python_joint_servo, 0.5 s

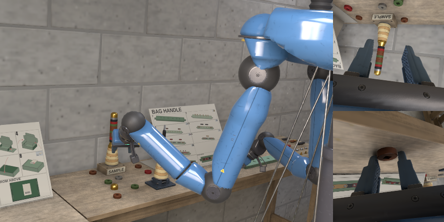R joints 21 -15 116 32 -75 -52, 453 -237 21, 58 33 -75, -50 87 0, 32. L joints 28 8 119 42 -92 -43, 551 301 189, 68 -39 -62, 50 87 0, 49. Torso joints 617. Base. Camera -514 1198 622, 68 -71 -20, -71 -70 8
right.servo_j([0.373, -0.257, 2.028, 0.566, -1.308, -0.911])
right.gripper.move(0.032)
left.servo_j([0.495, 0.137, 2.076, 0.733, -1.609, -0.754])
left.gripper.move(0.049)
torso.move(0.617)
base.move(0.000, 0.000, 0.000)

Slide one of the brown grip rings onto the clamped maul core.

right.servo_j([0.329, -0.252, 2.096, 0.537, -1.348, -0.834])
right.gripper.move(0.025)
